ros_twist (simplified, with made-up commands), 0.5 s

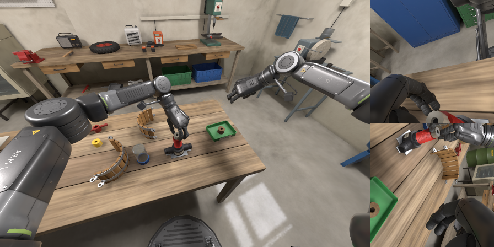R 592 -306 238, 54 -8 -84, -9 98 -15, 50, tips 15 14 124, 24 79 125, 6 79 125, -10 40 66, -22 39 60. L 465 -1 143, 0 1 -100, 74 68 1, 34, tips 16 -22 124, 24 -71 125, 6 -72 126, -10 -41 60, -22 -40 55. Base. Head -4 42. Camera 105 -8 584, 70 -6 -72, -8 -100 0

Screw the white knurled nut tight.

right_twist: {linear: {x: -0.001, y: 0.000, z: 0.000}, angular: {x: 0.00, y: 0.00, z: 0.00}}
right_gripper: {position: 0.050}
right_thumb: {thumb_x: 0.000, thumb_y: 0.000, thumb_z: 0.000}
right_index: {index_x: 0.000, index_y: 0.000, index_z: 0.000}
right_middle: {middle_x: 0.000, middle_y: 0.000, middle_z: 0.000}
right_ring: {ring_x: 0.000, ring_y: 0.000, ring_z: 0.000}
right_little: {little_x: 0.000, little_y: 0.000, little_z: 0.000}
left_twist: {linear: {x: -0.002, y: -0.001, z: 0.001}, angular: {x: 0.00, y: 0.00, z: 1.69}}
left_gripper: {position: 0.035}
left_thumb: {thumb_x: -0.002, thumb_y: 0.001, thumb_z: 0.001}
left_index: {index_x: 0.000, index_y: 0.000, index_z: 0.000}
left_middle: {middle_x: 0.000, middle_y: 0.000, middle_z: 0.000}
left_ring: {ring_x: 0.000, ring_y: 0.000, ring_z: 0.009}
left_little: {little_x: -0.001, little_y: 0.000, little_z: 0.004}
cmd_vel: {linear: {x: 0.000, y: 0.000}, angular: {z: 0.000}}
head: {pan: 0.00, tilt: 0.00}
